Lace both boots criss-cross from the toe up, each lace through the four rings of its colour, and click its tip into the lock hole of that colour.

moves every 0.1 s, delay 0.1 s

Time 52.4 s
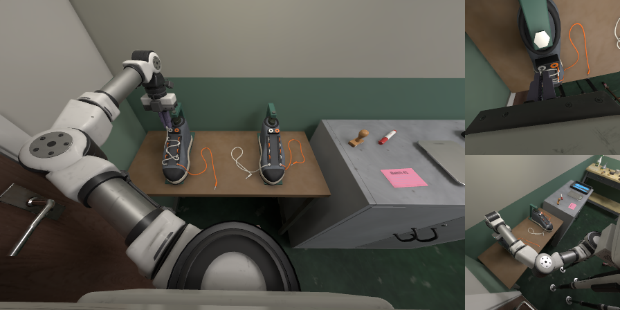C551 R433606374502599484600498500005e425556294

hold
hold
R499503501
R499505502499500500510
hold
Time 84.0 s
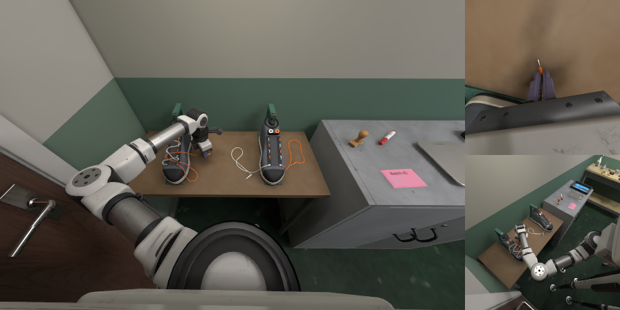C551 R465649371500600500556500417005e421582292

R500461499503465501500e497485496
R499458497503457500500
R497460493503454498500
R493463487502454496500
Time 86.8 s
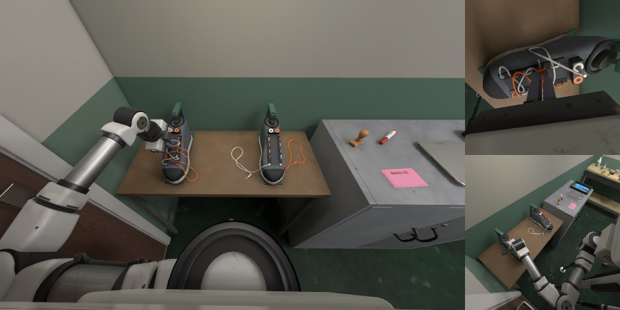C551 R435620362504590543501457590008e410579250

hold
R500499499
R500494496499500500500
R500488494
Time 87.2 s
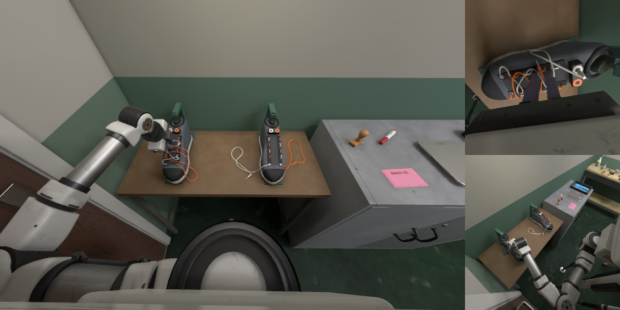C551 R435620362503590543499457590015e410579250

R498488494
R497492496
R497497498
hold
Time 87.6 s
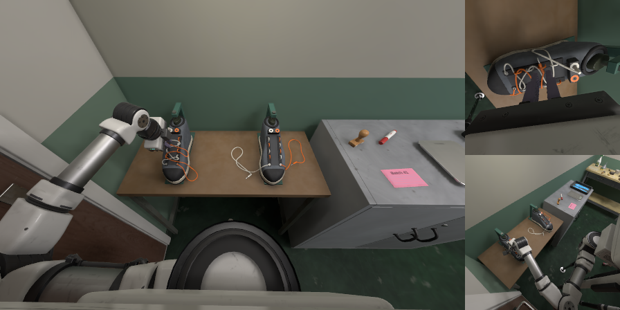C551 R434616360503590543499457590015e410577248

hold
R500500500
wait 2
R488502500
R477505501
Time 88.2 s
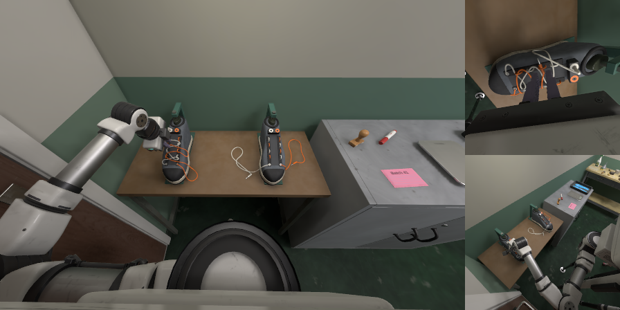C551 R430616360503590543499457590015e410577248

R481509503
R494513506
R502512506
R502509505500500500485
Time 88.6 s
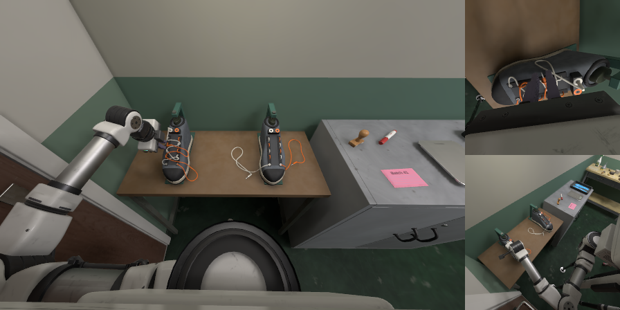C551 R428621362503590543499457590015e410580248

R501505502
hold
hold
hold
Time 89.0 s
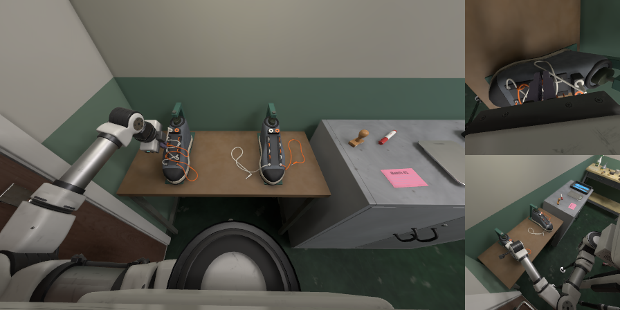C551 R428621362503590543499457590005e410580249

hold
R499502501
R493502500
R486501500500500501500
R474501500498502502500
R466502501493506504500
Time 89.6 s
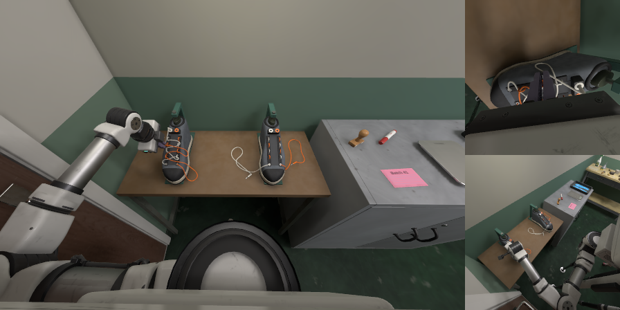C551 R424621362503590543500457590005e410580249

R464512508487513506500
R467524517482518507500
R474536525481519507500
R481542527482519506500
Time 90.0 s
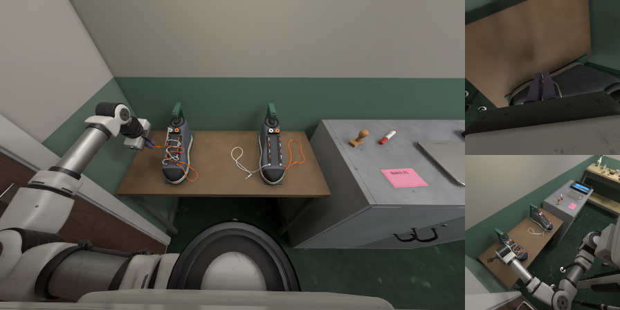C551 R410628367503597524521476595005e411576266

R486543521483518505500
R488539514485515504500
R490531508491509502500
R492523504497504501500
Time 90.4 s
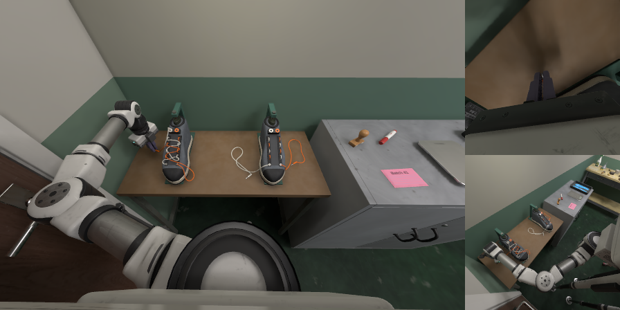C551 R404646375501600500544500590005e418580286

R495513502
R498505501500500500510
R500501501500500500500
hold
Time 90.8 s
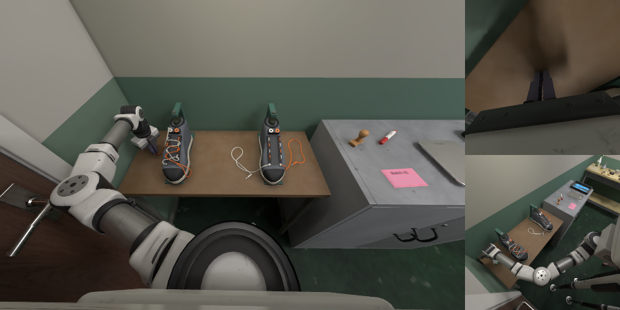C551 R403649375500600500545500589005e419582287

hold
hold
hold
R502500499
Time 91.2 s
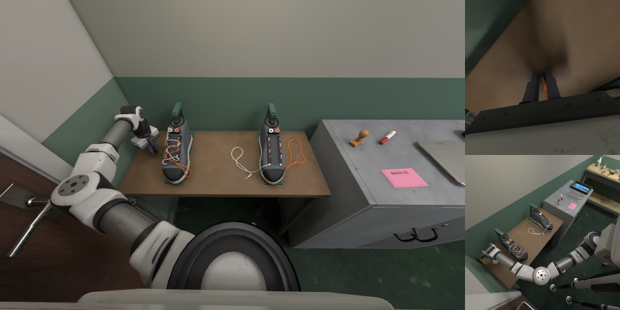C551 R403649376500600500545500589015e419582287

R511500495
R519500490
R517500491
R509501495
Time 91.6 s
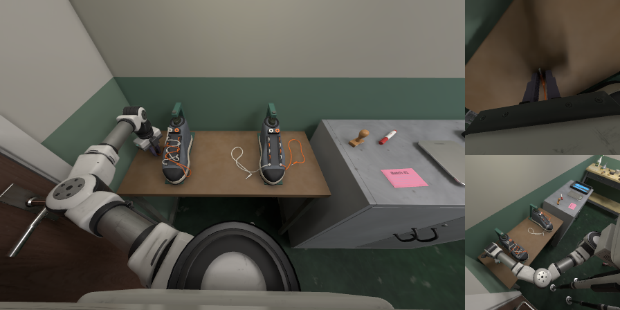C551 R408649373500600500545500589015e417581283

hold
R501501499
hold
hold
R500501500
hold
R500501500500500500485
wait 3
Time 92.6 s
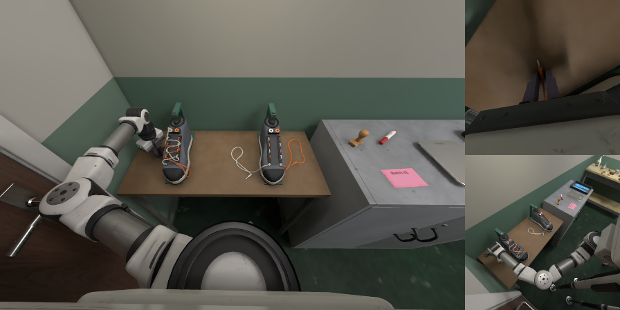C551 R409649372500600500545500589015e417582283

hold
hold
R500499500500502500500
R500485500501512499500
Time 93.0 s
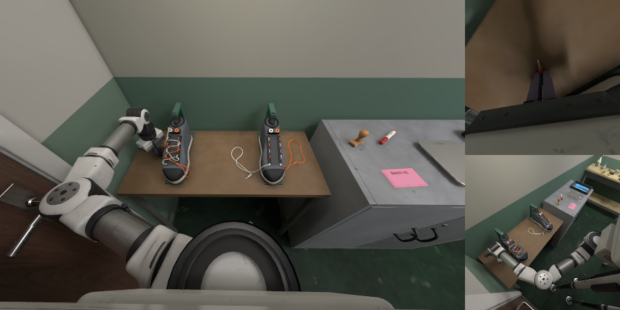C551 R409649372500600500545500589005e417582283

R500469500502523498500
R500458499503535498500e496485492
R501457498503544499500e497486492
R502458494503548501500
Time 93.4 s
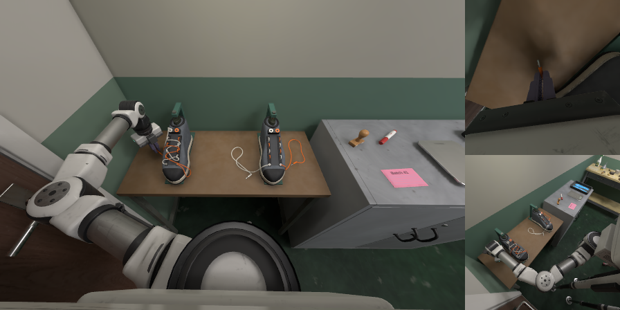C551 R409634372503600503580495559005e415575280

R505460491503548503500
R508465485502548505500
R510469482502547508500
R513475481502546511500
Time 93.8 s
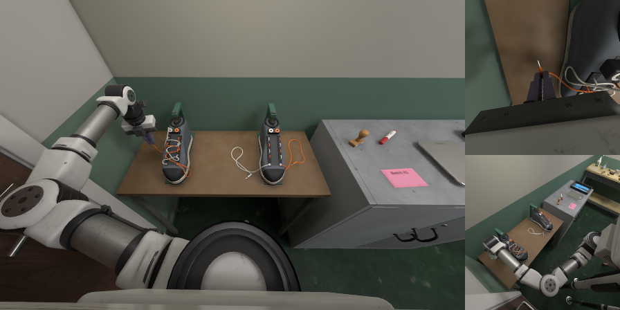C551 R412621367500600506600500503005e413568272

R516480483502545513500
R519487489502543514500
R521492494502542516500
R523499500503540518500
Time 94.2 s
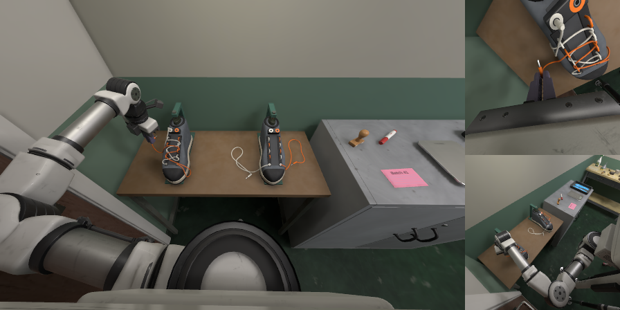C551 R418614361487598514581519444005e412563264

R524503504504538519500e499498492
R525505507504533517500e499501496
R523506508504527514500
R515504505502516509500
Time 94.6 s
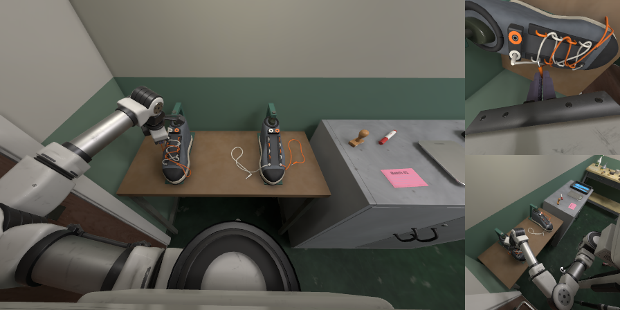C551 R429615363472591531532539414005e412563261

R507502502501506504500
hold
hold
hold
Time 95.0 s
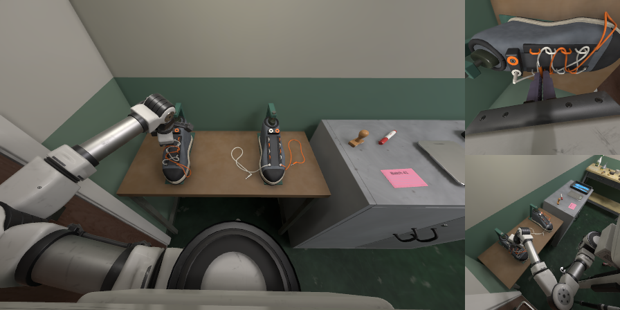C551 R431616364471590534525541412005e412562261

R499500500500500500500
hold
R500500500
R503501501
R507502503500501500500
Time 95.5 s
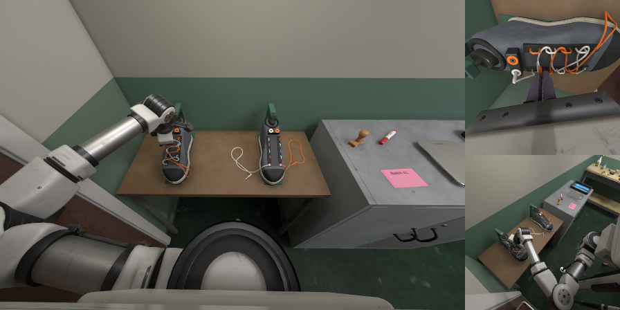C551 R431616364471590534525541412005e412562262

R510502505500503500500
R512502506501507500500
R512503507502513496500
R511504506502518491500
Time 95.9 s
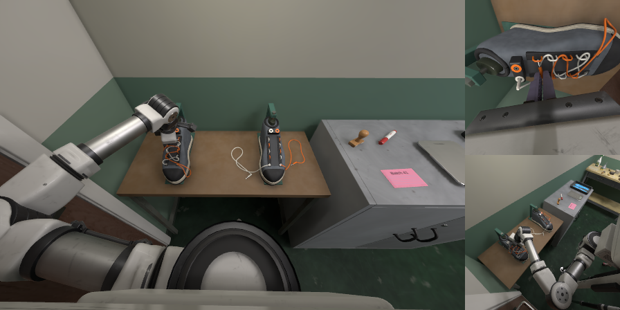C551 R435617366473589536519542411005e412564263

R509504505502520487500
R507504504502519487510
R504502502502512492500
R501500501501505497500
